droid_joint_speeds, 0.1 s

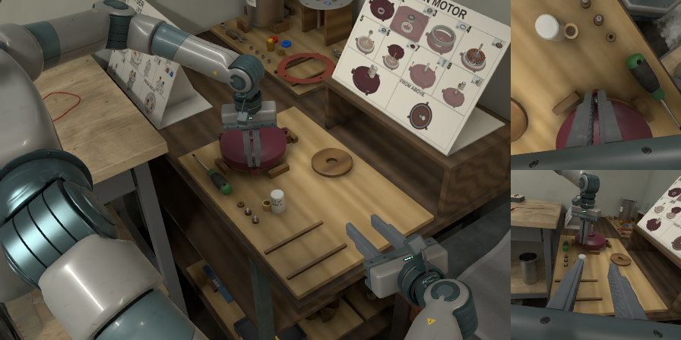R joints 23 57 -32 99 -49 55 -80, 563 -233 252, 20 95 -26, 98 -20 0, 40. L joints 70 40 -92 96 -107 77 -62, 597 223 86, -1 0 -100, -86 51 0, 8. Torso joints 840. Base. Camera 50 -782 1055, 36 66 -66, 84 -54 -8

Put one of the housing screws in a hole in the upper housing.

[0.00, 0.00, 0.00, 0.00, 0.00, 0.00, 0.00, 0.69, -0.03, -0.02, -0.01, -0.06, -0.02, -0.04, -0.03, 1.00, 0.000, 0.000, 0.000, 0.00]
